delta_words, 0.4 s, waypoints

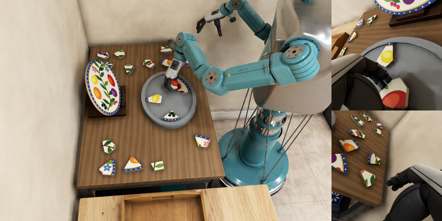R 247 990 1321, 0 100 0, -97 0 25, 96, tips 15 -12 123, 21 106 124, 4 106 125. L 49 1049 1006, 6 99 11, 50 -13 86, 47, tips 15 -15 125, 24 -78 125, 7 -76 125. Base. Camera 1107, 1 78 62, 100 -2 0

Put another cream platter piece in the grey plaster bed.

R right 0t500500500i500500500m500500500 L right 1 down 6 near 1 tipaway 0 close 14t501489499i500505499m500505499 B500500500
